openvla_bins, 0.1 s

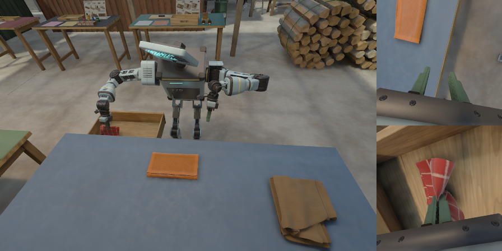R -654 22 1402, -6 85 53, 11 -52 85, 3. L 128 -44 1113, -16 92 36, 11 -35 93, 39. Base. Camera 1736, -4 -69 -72

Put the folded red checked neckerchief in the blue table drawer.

128 129 132 125 128 128 12 128 128 128 128 128 128 92 128 128 128
